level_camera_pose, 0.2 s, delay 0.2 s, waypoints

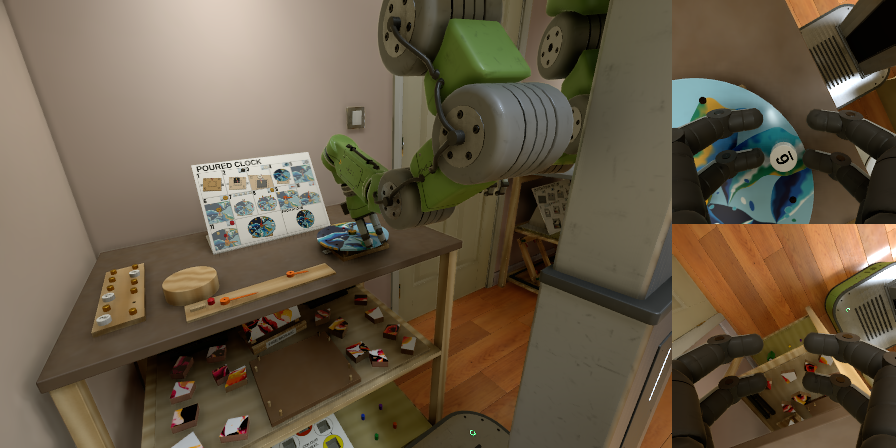R 508 286 1004, 0 100 0, 1 0 -100, 30, tips 18 -23 131, 18 23 131, -18 23 131, -18 -23 131. L 90 328 751, 34 94 0, 0 0 -100, 32, tips 19 24 131, 18 -24 131, -18 -24 130, -18 24 131. Base. Camera 1211, -2 34 94, 100 5 0
R627572501500600500501500400030t500500500i500500500m500500500r500500500 L523582438534594500500500400032t500500500i500500500m500500500r500500500 B500500500

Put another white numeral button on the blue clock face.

L515577438531595502508499400032t500499499 B500499500
